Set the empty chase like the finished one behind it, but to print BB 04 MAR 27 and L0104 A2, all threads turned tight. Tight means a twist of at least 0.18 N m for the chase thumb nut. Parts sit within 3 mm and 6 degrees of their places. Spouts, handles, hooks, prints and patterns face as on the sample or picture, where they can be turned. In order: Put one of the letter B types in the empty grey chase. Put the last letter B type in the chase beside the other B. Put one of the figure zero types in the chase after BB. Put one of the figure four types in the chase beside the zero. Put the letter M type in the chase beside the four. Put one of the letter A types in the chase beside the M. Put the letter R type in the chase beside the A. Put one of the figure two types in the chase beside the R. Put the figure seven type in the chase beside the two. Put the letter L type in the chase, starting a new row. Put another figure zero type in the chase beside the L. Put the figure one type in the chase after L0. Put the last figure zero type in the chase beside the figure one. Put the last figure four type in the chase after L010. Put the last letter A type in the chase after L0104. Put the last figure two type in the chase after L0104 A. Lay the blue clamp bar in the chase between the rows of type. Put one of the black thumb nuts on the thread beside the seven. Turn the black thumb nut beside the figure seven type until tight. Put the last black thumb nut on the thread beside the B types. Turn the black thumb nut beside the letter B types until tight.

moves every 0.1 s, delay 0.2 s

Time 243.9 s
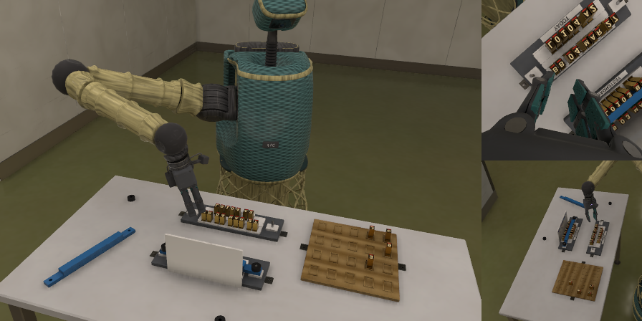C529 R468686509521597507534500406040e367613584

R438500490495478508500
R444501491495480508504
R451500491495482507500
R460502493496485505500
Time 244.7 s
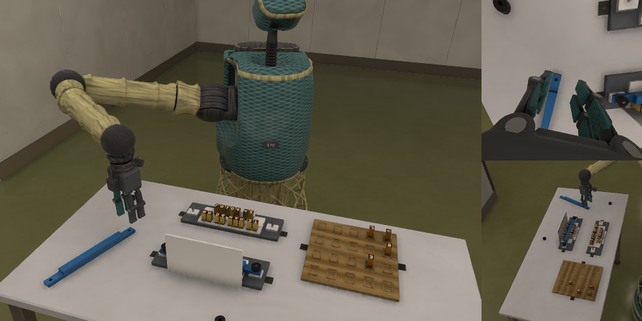C529 R424688503502600502578500438045e356628601

R496507499499499501500
R499506500
R500505500
R501503500
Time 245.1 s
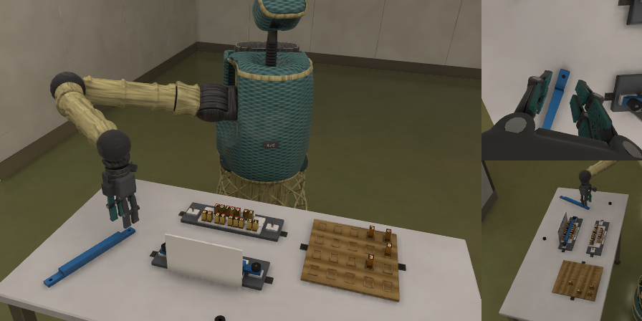C529 R421691502500600500581500441045e355630603

hold
hold
hold
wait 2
R501499500
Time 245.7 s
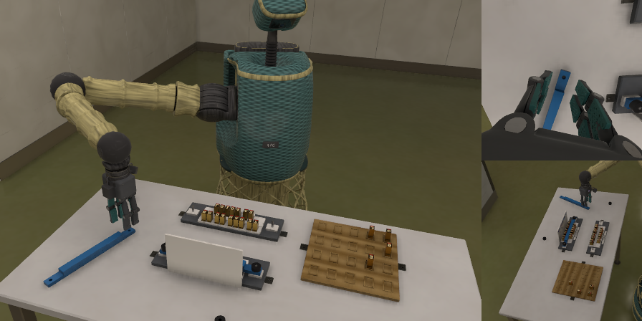C529 R421693502500600500581500441045e355630603

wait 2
R502504499500500500495
R502508499
R501512499
R500513500
R500514500
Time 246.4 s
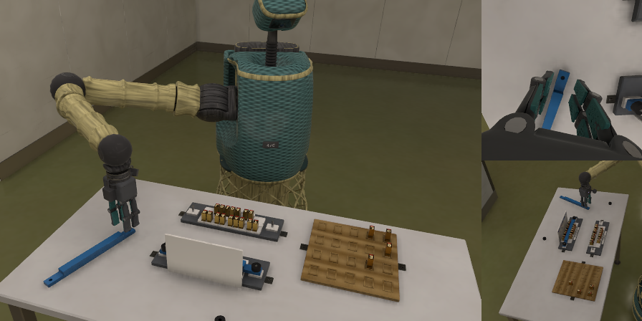C529 R421695502500600500581500441040e355630602

R501513500
R501511500
R501508500
R501505500
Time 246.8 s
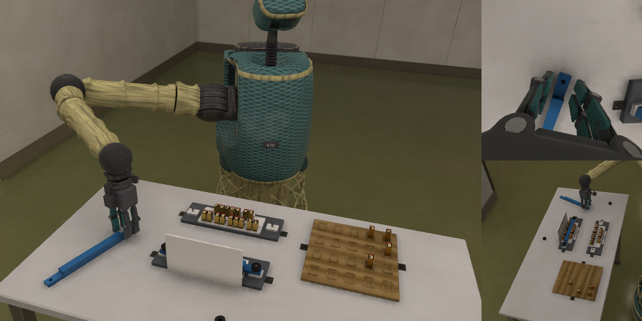C529 R421701502500600500581500441040e355632602

hold
R500501501
R500500501500500500460
hold
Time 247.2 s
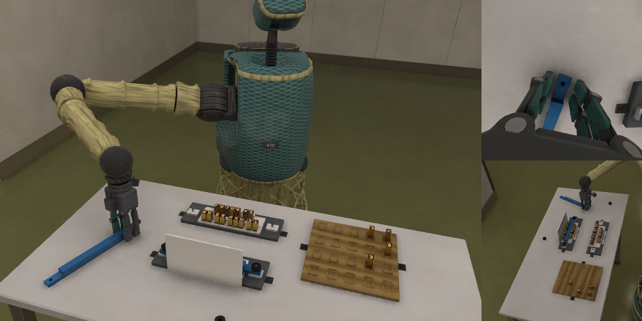C529 R421703502500600500581500441040e355632602

hold
hold
hold
hold
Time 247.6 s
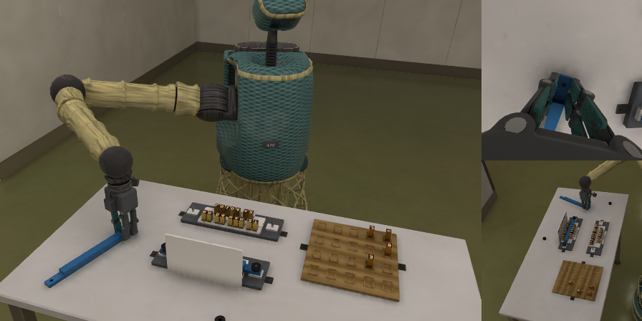C529 R421703502500600500581500441022e355632602

R501494500
R501488500
R502476500
R503467501499501501500
R506465501499502501500
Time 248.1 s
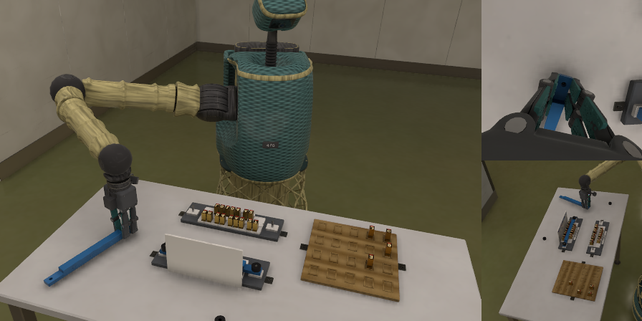C529 R421700502501600501581500441022e355632602

R510469501499503501500
R516479501500505501500
R521489502500506501500
R529495502499508500500
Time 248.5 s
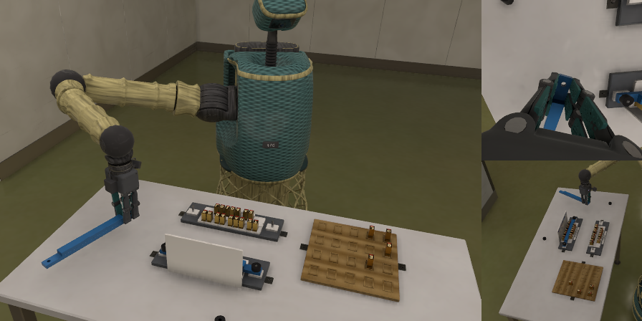C529 R424687502500600500578500438022e356628602

R534498503499511500500e509488484
R540498503499513500500e512485480
R544499503499513500500
R547499504499514500500
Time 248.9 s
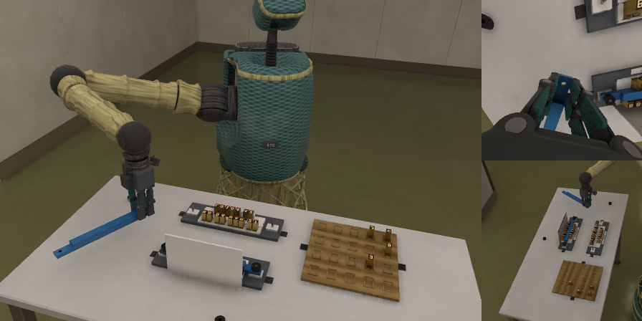C529 R437685503500600500568500427022e359622596

R549498504500515500500
R551498504500516500500
R551499504499516500500
R551499505499516500500
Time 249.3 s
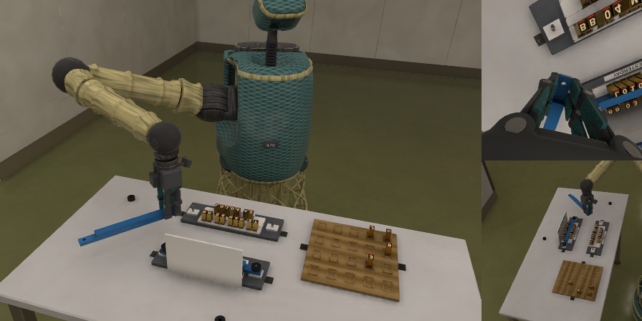C529 R457685504500600501550501414022e367612585

R551499504499516500500
R552499504500516500500e534478469
R552499504500516500500
R551499504499516501500
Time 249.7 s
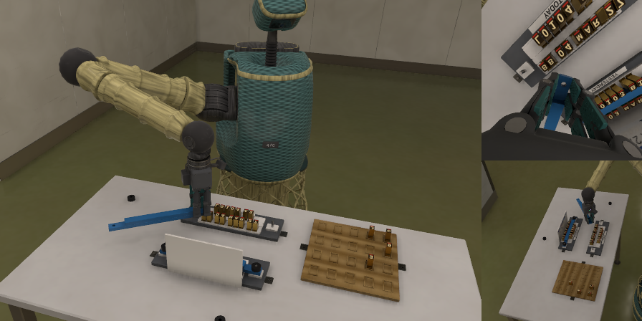C529 R479685506500600500528500404022e379601572

R551499504499516501500
R550498503500515500500
R547498503500514500500
R543499503500513500500
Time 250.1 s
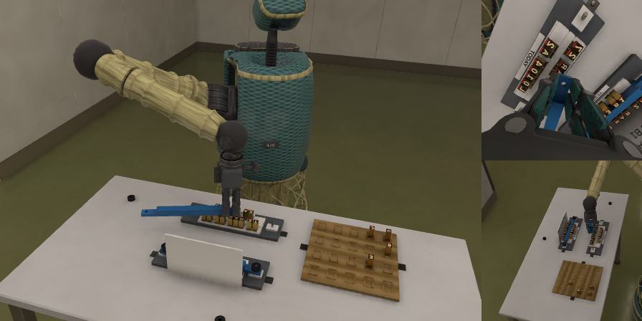C529 R501685507499600500503500400022e396591559

R538499503500512500500
R532498502499510500500
R526498502499508501500
R519499502500506501500
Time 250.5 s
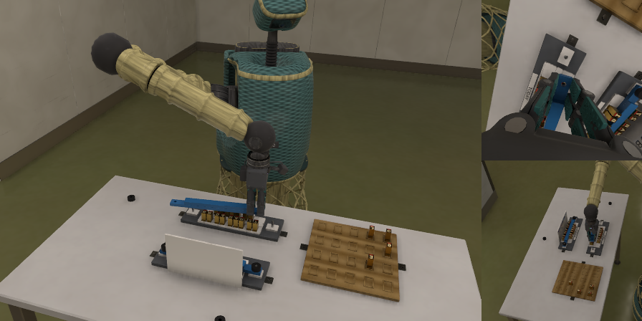C529 R519685508500600501483500401022e413584551

R514501501500504500500
R508504500500503500500
R505507500
R503507500
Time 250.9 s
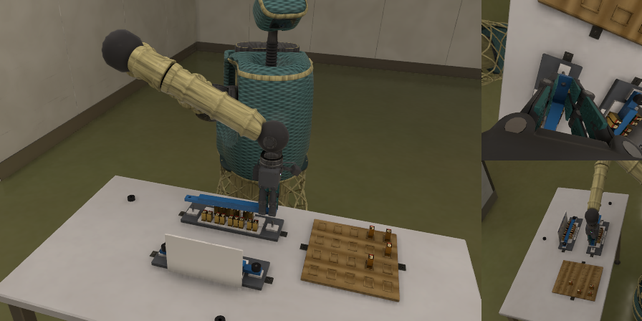C529 R527686509500600500475500403022e421581547

R501506500
R500505500501500501500
R500504500
R500503500
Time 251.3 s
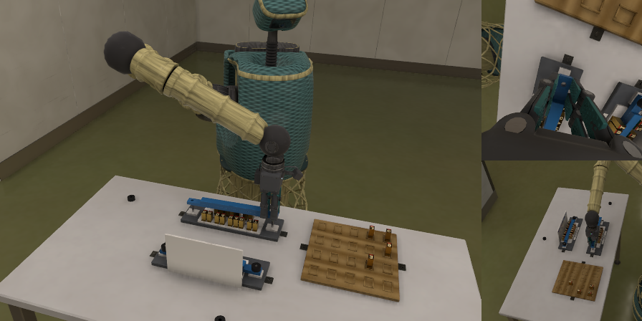C529 R528689509500600500474500403022e423582545

R500502501500500502500
hold
hold
hold
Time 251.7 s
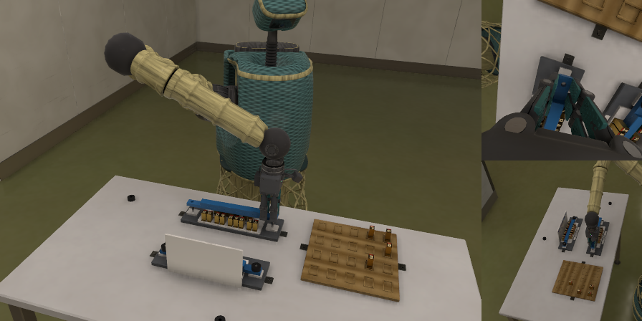C529 R528691509499600501474500403022e424582545

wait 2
R501500500500501501500
hold
R501500500500501501500
R500500500500502500500
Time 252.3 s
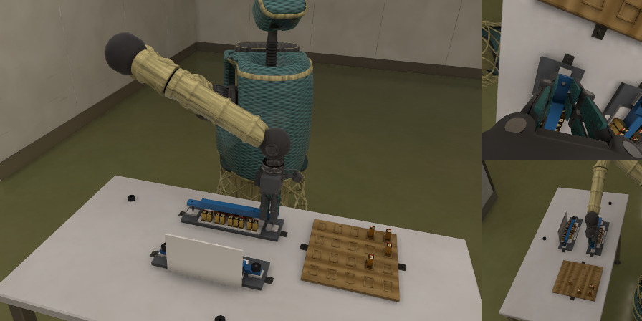C529 R528691509499600500474500404022e424582544

hold
hold
hold
hold
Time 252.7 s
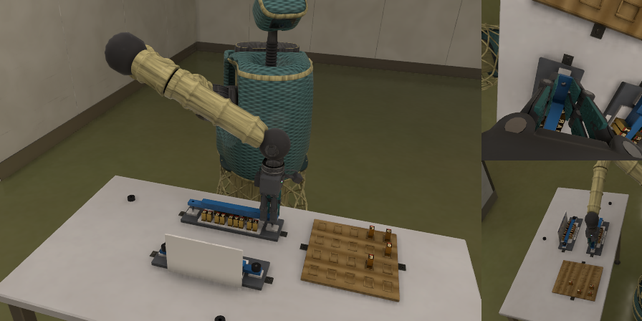C529 R528691509500600500472500404022e424582545

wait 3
R501500500
R501501500
R500502500
R500502500
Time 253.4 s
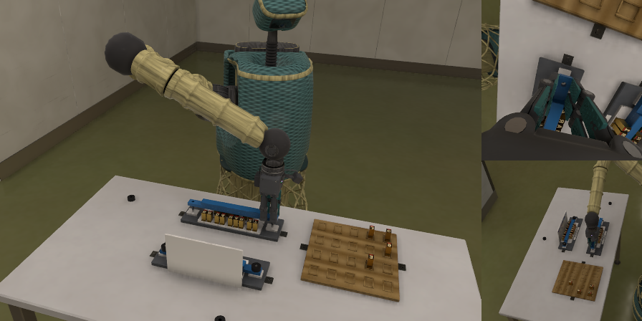C529 R528691509500600500472500404022e424582544

R500502501
R500503501
R500503500
R500503500
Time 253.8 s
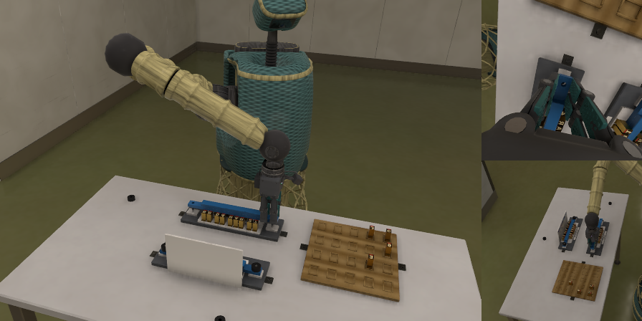C529 R528692509500600500472500404022e425583544

hold
hold
hold
hold
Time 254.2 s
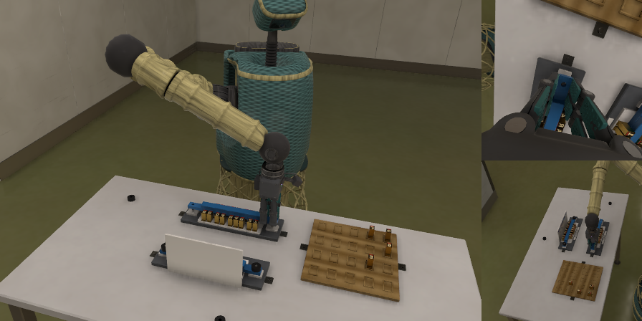C529 R528694509500600500472500404022e425583544

hold
R500500501
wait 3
R500502500
R500505500
R500506500
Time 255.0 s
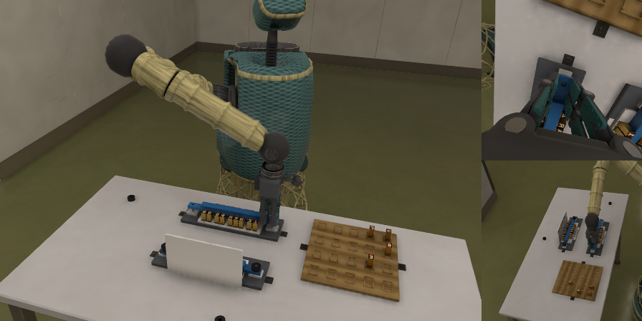C529 R528694509500600500472500404022e425583544

R501505501
R501505501
R501505500
R500504500
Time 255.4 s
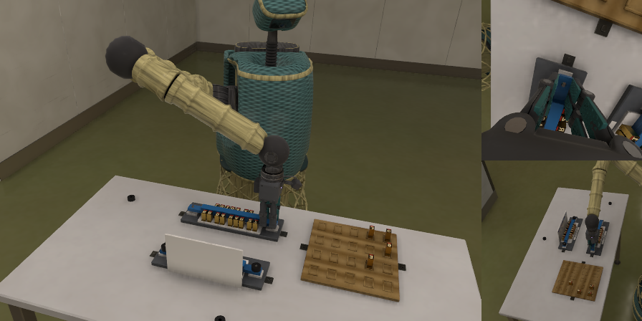C529 R528697509500600500472500404022e425584543

R500502500
hold
hold
R500502500501500500510
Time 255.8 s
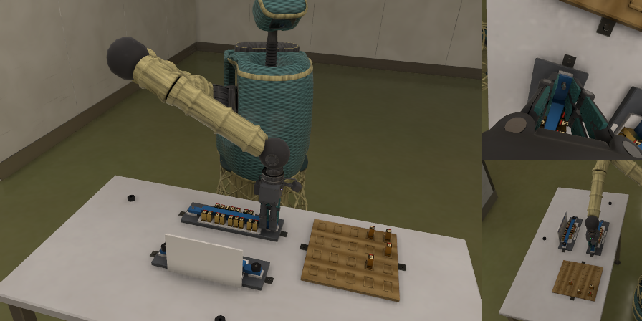C529 R528698509499600500472500404022e426585542

R500502501500500500506
hold
hold
R500496500
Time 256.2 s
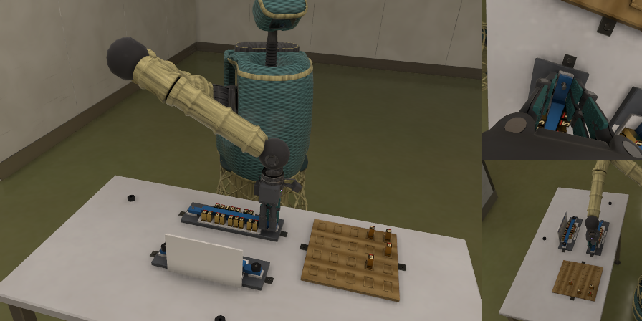C529 R528699509499600500472500404033e426585542

R500490500
R500479500
R500466499
R499454496
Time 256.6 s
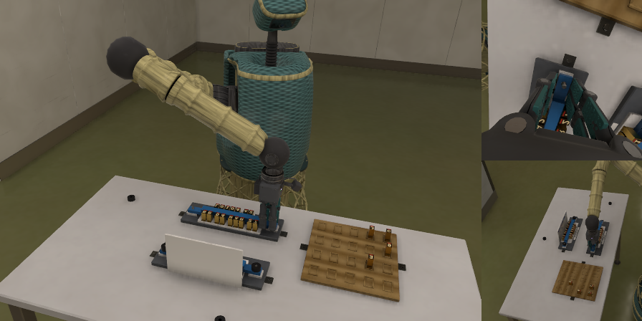C529 R528697509499600500472500404028e426584542

R497444491
R495445485
R493452477
R490466469501500500503
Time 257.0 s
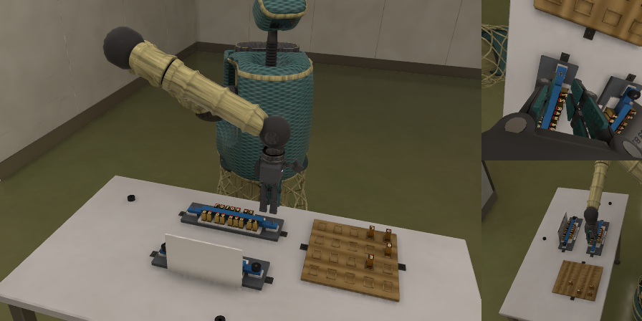C529 R527678507499600500472500404028e422578549

R488481461
R485491454
R483497448
R482500445499499500503
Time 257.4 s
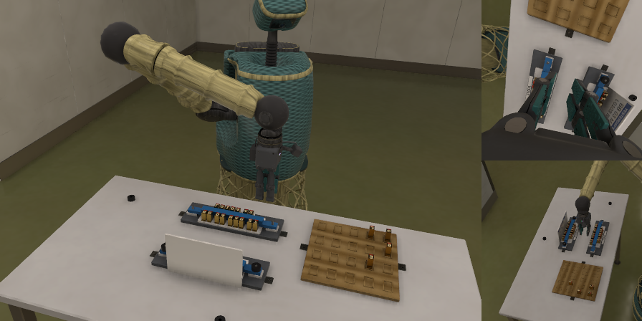C529 R523663494500600501472501404031e420577551

R481501442
R481502440
R481503439
R481509440499500500504
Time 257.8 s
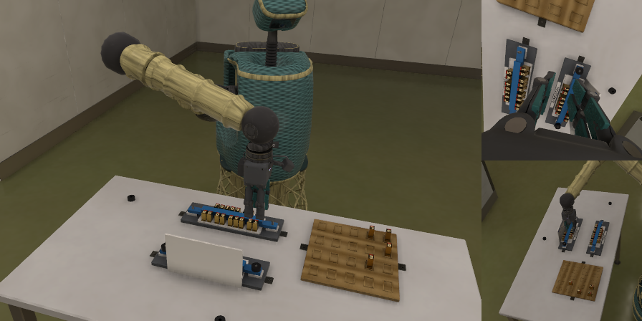C529 R515662471500600501473501404034e422583545

R480516441
R482526446499499501500
R484535452
R488540459
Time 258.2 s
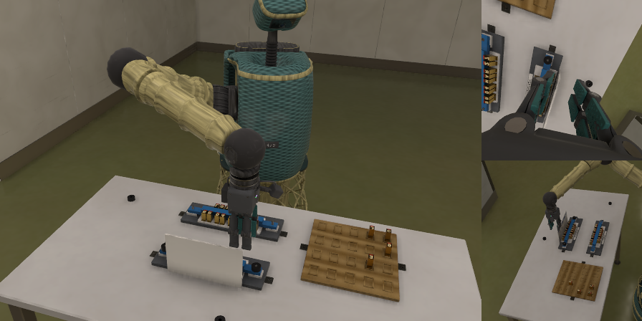C529 R506665446501600501473502404038e427592536

R490542467498500500500
R492540475498500500503
R495537482
R497530488
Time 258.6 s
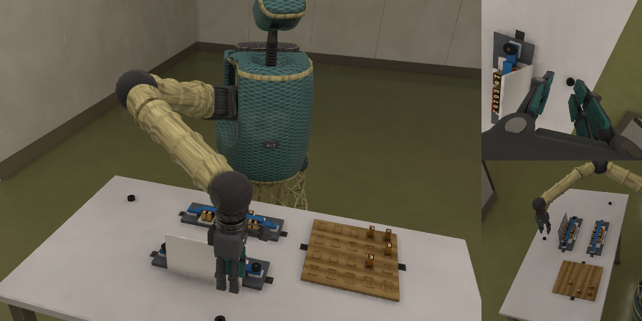C529 R500680428500600501474501404038e434604527

R498523494
R499516497
R500510499
R501506500
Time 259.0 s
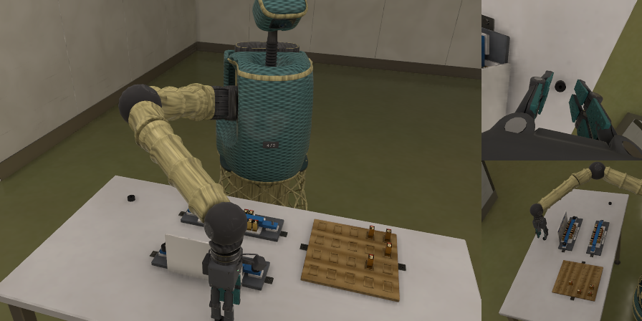C529 R498694422500600501474501404041e436612523

hold
hold
hold
R502503501500500500496
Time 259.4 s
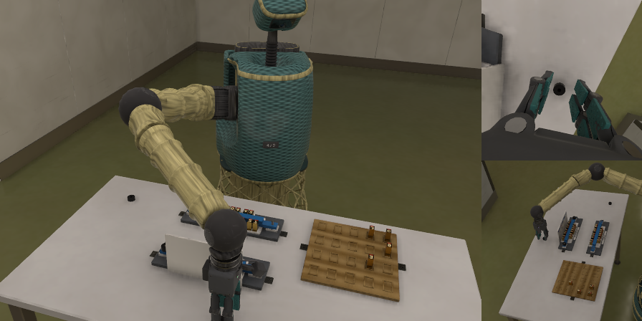C529 R498697422500600500474500404041e436614523

R503508501
R503511500
R501511500
R500509500
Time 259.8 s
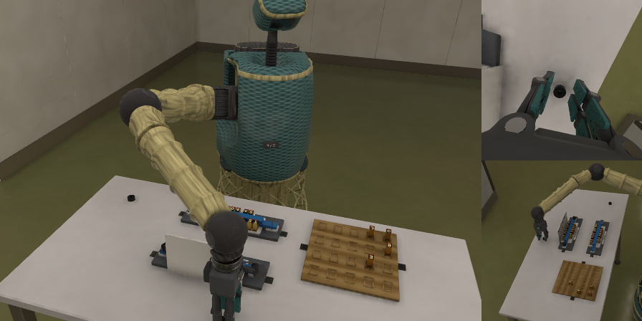C529 R499699422500600500474500404037e436614522

R500507500
R500505500
R501504500
hold
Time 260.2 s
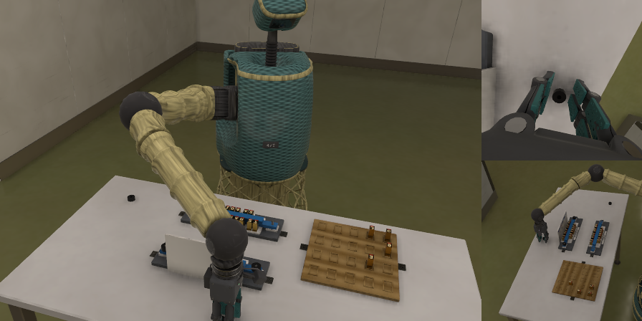C529 R499703422500600500474500404037e436616521

hold
R500500501500500500477
hold
hold
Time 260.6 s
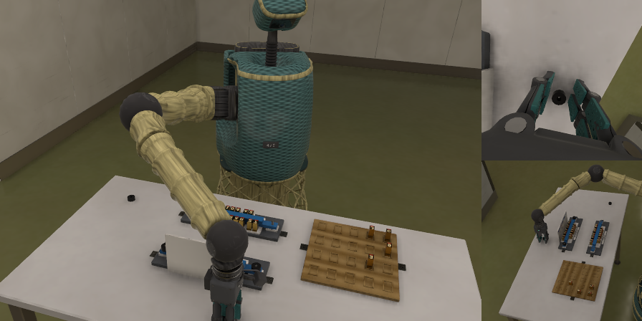C529 R499704422500600500474500404037e436617521

hold
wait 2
R500493500
R501484501500499500500
R502470505500497500500
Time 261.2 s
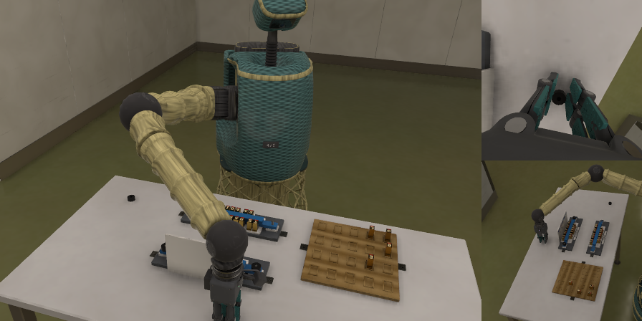C529 R499704422500600500474500404025e436617521

R504457511500495500500
R507445519500491500500
R511440526500486500500e493466517
R514447535501481501500e490468519
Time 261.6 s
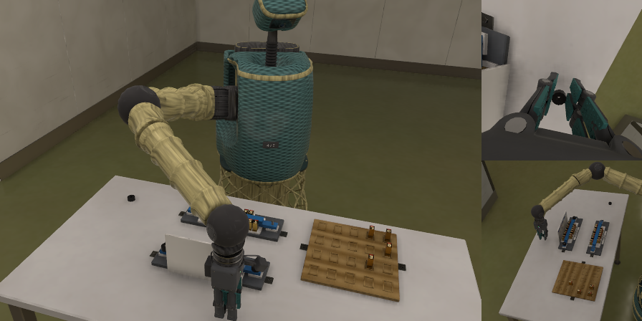C529 R499695423500600500477500403025e434611524

R517457544501477501500
R519473551501473500500
R520486555501470500500
R522495559501467500500
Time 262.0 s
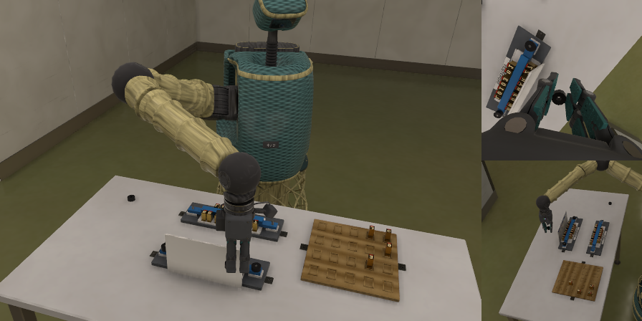C529 R505670438500600499504499400025e429598532

R523499563501465500500
R522500565501465500500
R522501564501465500500
R521505563501465501500
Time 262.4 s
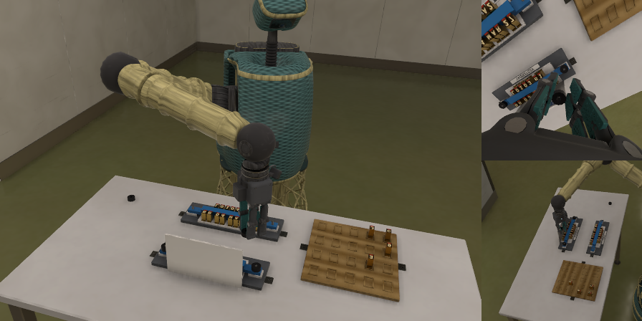C529 R514666463500600499550499413025e420594539

R520509560501466501500
R518517554501469500500
R516525548501473500500
R513531539501478500500
